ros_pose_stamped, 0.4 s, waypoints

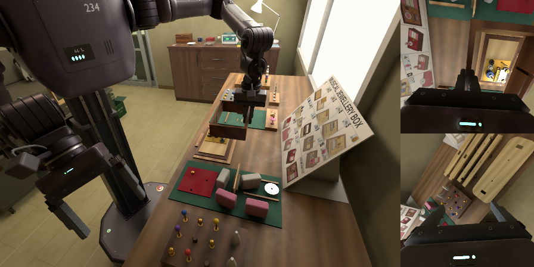R 439 -181 231, 56 7 -82, -36 -88 -32, 110. L 423 368 148, 1 0 -100, -92 -40 -1, 9. Base. Camera 709 -211 550, -55 59 -59, 75 65 -5
right_pose: {position: {x: 0.4387, y: -0.1813, z: 0.2306}, orientation: {x: -0.928, y: 0.224, z: -0.278, w: 0.103}}
right_gripper: {position: 0.1100}
left_pose: {position: {x: 0.4233, y: 0.3678, z: 0.1481}, orientation: {x: -0.837, y: 0.547, z: -0.003, w: 0.003}}
left_gripper: {position: 0.0087}
base: {forward: 0.0000, left: 0.0000, turn_left: 0.000}

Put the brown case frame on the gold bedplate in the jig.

right_pose: {position: {x: 0.4388, y: -0.1814, z: 0.2306}, orientation: {x: -0.928, y: 0.224, z: -0.278, w: 0.103}}
left_pose: {position: {x: 0.3611, y: 0.3491, z: 0.1034}, orientation: {x: -0.834, y: 0.552, z: 0.000, w: -0.001}}
left_gripper: {position: 0.0000}
